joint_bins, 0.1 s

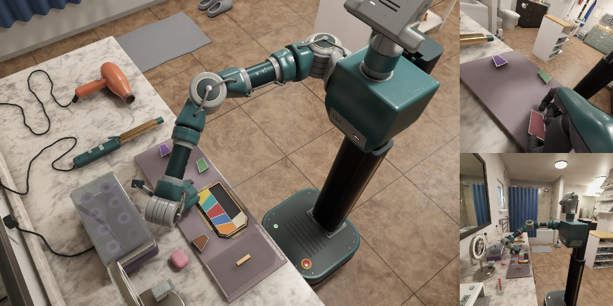R joints 89 15 -118 56 -75 106 25, 561 -168 15, 8 -27 -96, -95 -32 1, 29, tips 16 17 107, 16 77 108, 7 44 74, -10 40 66, -21 39 59. Torso joints 723. Base. Camera 743 355 1047, -33 -46 -82, -82 57 1

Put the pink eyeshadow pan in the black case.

128 128 128 128 128 128 128 75 128 129 128 128 127 128 128 128 128 128 128 128 128 128 128 128 128 128 128
